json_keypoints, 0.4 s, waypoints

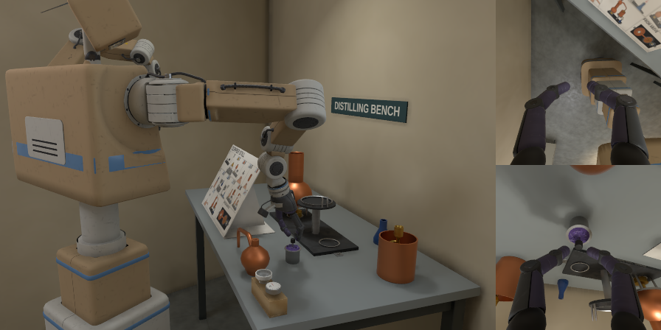R 404 -362 88, 33 -10 -94, 30 96 0, 26, tips 0 -22 146, 0 21 146. L 405 278 351, 0 0 -100, 0 -100 0, 26, tips 0 22 146, 0 -21 147. Base. Camera -516 -926 525, 77 61 -21, 62 -78 -1
{"right": {"points": [365.2, -350.6, 201.3, 397.5, -384.5, 88.4, 411.2, -340.3, 88.5], "thumb": [0.0, -21.7, 145.8], "index": [0.0, 21.1, 146.4]}, "left": {"points": [405.1, 278.5, 470.8, 405.4, 255.1, 350.8, 405.3, 301.5, 350.8], "thumb": [0.0, 21.9, 145.8], "index": [0.0, -21.0, 146.7]}, "base": [0.0, 0.0, 0.000]}

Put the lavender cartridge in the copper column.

{"right": {"points": [364.7, -350.8, 187.4, 399.3, -377.9, 74.6, 408.9, -347.0, 74.7], "thumb": [0.0, -15.0, 145.8], "index": [0.0, 12.9, 146.5]}, "left": {"points": [405.1, 278.6, 471.7, 405.5, 255.4, 351.8, 405.4, 301.6, 351.7], "thumb": [0.0, 22.0, 145.8], "index": [0.0, -20.3, 146.7]}, "base": [-0.2, 0.0, 0.000]}
